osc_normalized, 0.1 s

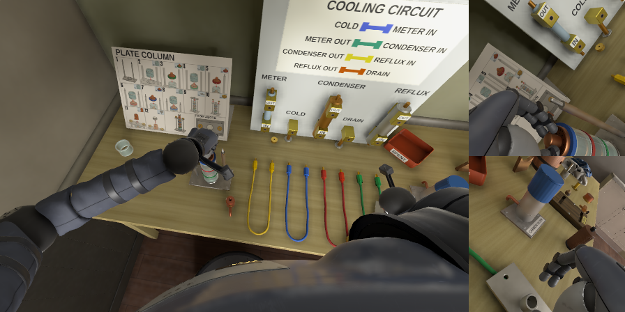R 150 -553 61, -2 -5 -100, -31 -95 5, 38, tips 15 20 124, 24 73 125, 6 73 125, -10 40 66, -21 39 59. L 468 -27 182, 18 10 -98, -78 62 -8, 15, tips 13 -32 124, 24 -60 125, 6 -63 125, -10 -43 56, -22 -42 51. Base. Head -15 60. Camera 115 -18 753, 49 -13 -86, -27 -96 0

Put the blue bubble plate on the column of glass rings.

[0.000, 0.000, 0.000, 0.000, 0.000, 0.000, 0.20, 0.000, 0.000, 0.000, 0.000, 0.000, 0.000, 0.000, 0.000, 0.000, 0.000, 0.000, 0.000, 0.000, 0.000, 0.000, 0.003, 0.009, 0.071, 0.000, 0.000, 0.007, 0.45, 0.001, 0.044, 0.000, 0.000, -0.046, 0.000, 0.000, -0.050, 0.000, 0.001, 0.011, 0.013, -0.003, 0.004, 0.014, 0.000, 0.000, 0.000, 0.000, 0.000]
